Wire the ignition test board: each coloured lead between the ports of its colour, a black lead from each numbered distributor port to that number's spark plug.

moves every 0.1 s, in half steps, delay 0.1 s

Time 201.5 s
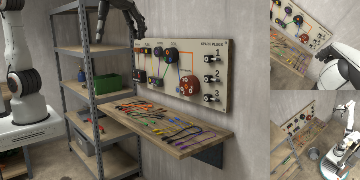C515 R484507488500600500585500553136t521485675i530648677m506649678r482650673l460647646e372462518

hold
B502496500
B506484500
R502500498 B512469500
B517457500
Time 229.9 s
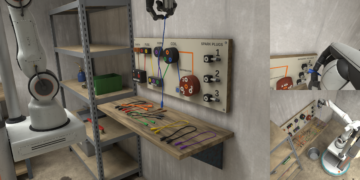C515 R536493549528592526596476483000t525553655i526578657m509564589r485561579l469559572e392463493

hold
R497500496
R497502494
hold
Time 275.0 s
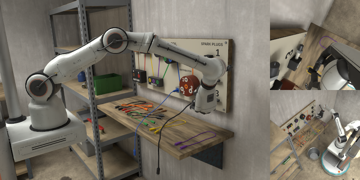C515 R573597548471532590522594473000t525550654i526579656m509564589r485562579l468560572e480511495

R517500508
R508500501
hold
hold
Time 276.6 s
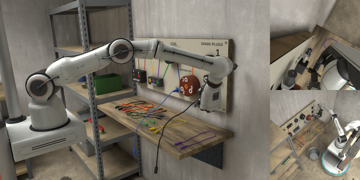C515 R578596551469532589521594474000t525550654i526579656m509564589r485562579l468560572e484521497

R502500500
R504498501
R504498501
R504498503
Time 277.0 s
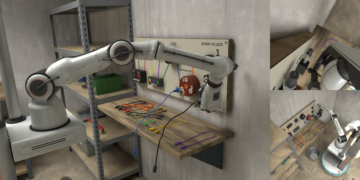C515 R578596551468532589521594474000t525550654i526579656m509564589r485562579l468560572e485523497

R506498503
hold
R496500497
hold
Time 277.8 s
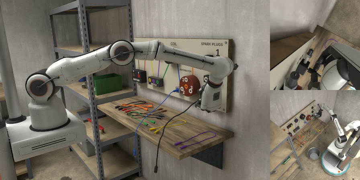C515 R578596551469532589522594474000t525550654i526579656m509564589r485562579l468560572e485523497

hold
hold
hold
hold
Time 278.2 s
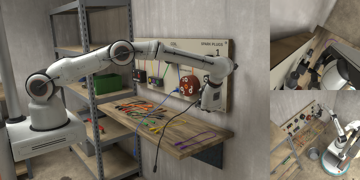C515 R578596551469532589522594474000t525550654i526579656m509564589r485562579l468560572e485523497

hold
R498498498
R498496498500502502500
R498496498497502506500
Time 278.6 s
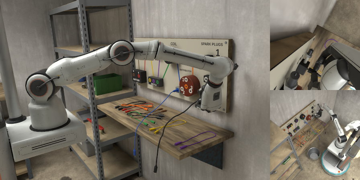C515 R578596551469532589521594474000t525550654i526579656m509564589r485562579l468560572e485523497

R500496500495502505500
R504496503497504506500
R505496505499502504500
R509498507
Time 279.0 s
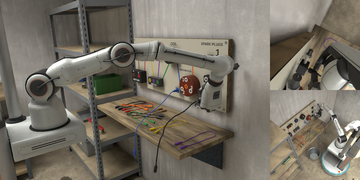C515 R579596551469533589517594471000t524551654i526579656m509564589r485562579l468560572e486525498

R509498507
R511496510t504524487i505477485
R511496512
R510496513
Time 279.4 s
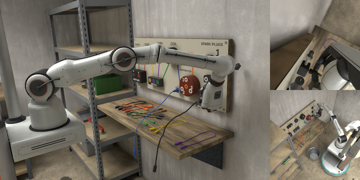C515 R580596551469533589516594470000t521551654i526579657m509564589r485562579l468560572e487529498

hold
hold
hold
hold
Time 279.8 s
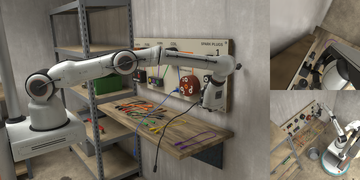C515 R581596552469533589516594470000t519551653i526580658m509564589r485562579l468560572e488533498

hold
hold
hold
hold
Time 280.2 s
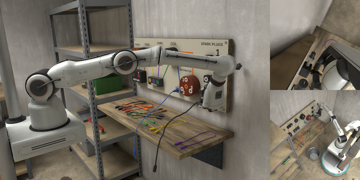C515 R581596552469533589516594471000t519551653i526580658m509564589r485562579l468560572e488533498

hold
hold
R499496508500504500500
R497496506500510498500
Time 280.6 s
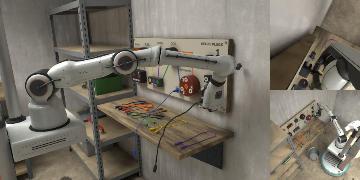C515 R582596552470533589516594470000t519551653i526580658m509564589r485562579l468560572e488533498

R497496506500512498500
R497496504500514500500
R497498504500514500500
R498498502500512500500
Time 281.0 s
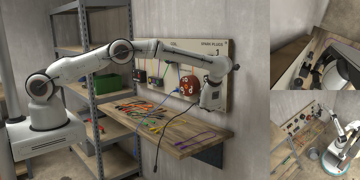C515 R581596552479533592513594470000t520551654i526580658m509564589r485562579l468560572e485522498

R498498502
R500498502498502500500
hold
hold
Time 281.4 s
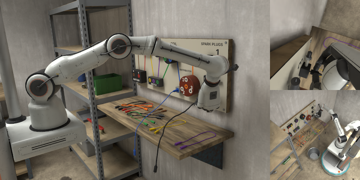C515 R581596553484533593512594468000t520551654i526580658m509564589r485562579l468560572e483516498

hold
hold
hold
R504498503500500502500
R507498505499502504500
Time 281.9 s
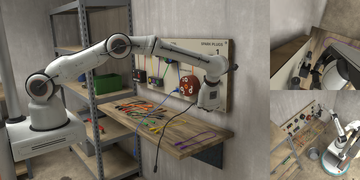C515 R581596553484533593512594468000t520551654i526580658m509564589r485562579l468560572e482516498

R509496507
R511496510500500502500
R513496512
R513498512
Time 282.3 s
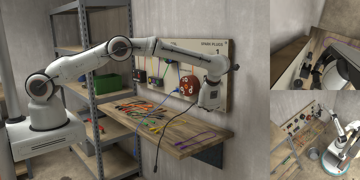C515 R582596553484534593509594467000t519551653i526580658m509564589r485562579l468560572e483519498

R509496509500500500500
hold
hold
hold
